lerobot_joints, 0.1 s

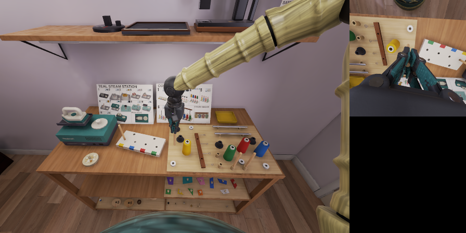R joints 133 14 47 115 -55 -52 83, 609 36 248, -1 -1 -100, 20 98 -1, 3. Torso joints 707. Base. Camera 134 5 743, 75 5 -66, 6 -100 0
{"j1.pos": 132.9, "j2.pos": 14.0, "j3.pos": 46.6, "j4.pos": 114.7, "j5.pos": -55.1, "j6.pos": -51.9, "j7.pos": 82.8, "grip.pos": 3, "t1.pos": 706.5, "forward.pos": 0.0, "left.pos": 0.0, "turn_left.pos": 0.0}

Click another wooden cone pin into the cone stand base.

{"j1.pos": 130.3, "j2.pos": 8.9, "j3.pos": 48.6, "j4.pos": 110.1, "j5.pos": -54.5, "j6.pos": -51.8, "j7.pos": 84.6, "grip.pos": 0, "t1.pos": 706.1, "forward.pos": 0.0, "left.pos": 0.0, "turn_left.pos": 0.0}
